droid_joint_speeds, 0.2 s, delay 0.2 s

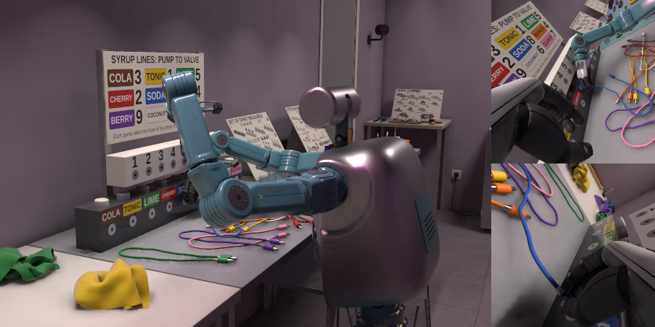R joints 95 14 -57 68 87 -72 -49, 651 2 62, 27 9 -96, -3 100 9, 9, tips 18 37 123, 23 62 125, 8 60 124. L joints 103 72 -25 93 119 -107 -13, 425 372 289, 9 -17 -98, -57 80 -19, 25, tips 15 -27 125, 24 -67 125, 6 -67 126. Torso joints 150. Base. Camera -350 1563 520, 45 -88 -18, -89 -46 0

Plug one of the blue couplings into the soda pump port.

[0.00, 0.00, 0.01, -0.03, 0.00, 0.00, -0.06, 1.00, -0.007, -0.002, 0.003, 0.000, 0.000, 0.000, 0.000, -0.006, -0.004, 0.00, 0.00, 0.00, 0.00, 0.00, 0.00, 0.00, 0.75, 0.000, 0.000, 0.000, 0.000, 0.000, 0.000, 0.000, 0.000, 0.000, 0.000, 0.000, 0.000, 0.00]
